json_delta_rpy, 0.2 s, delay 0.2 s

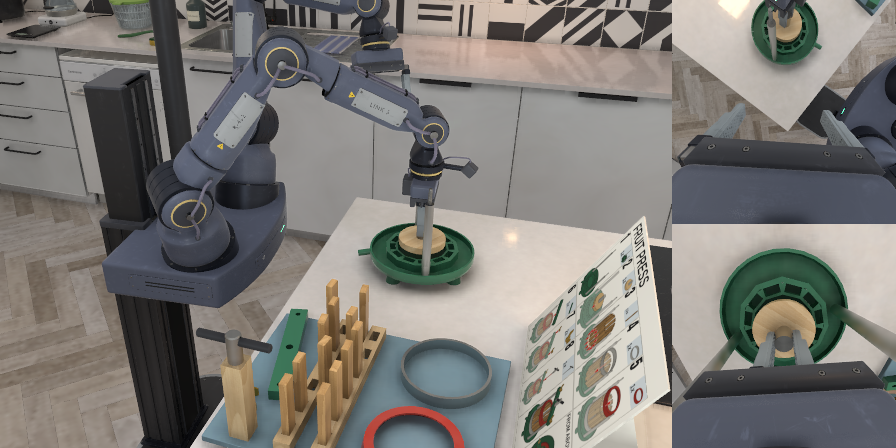R 524 -41 94, 0 0 -100, 0 -100 0, 24. L 392 186 275, 19 -36 -91, -88 -48 1, 110. Base. Camera 643 -1271 789, -21 85 -49, 97 24 -1

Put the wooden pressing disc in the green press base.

{"right": {"position": {"x": -0.1, "y": -0.2, "z": -7.8}, "grip": 0.00}}
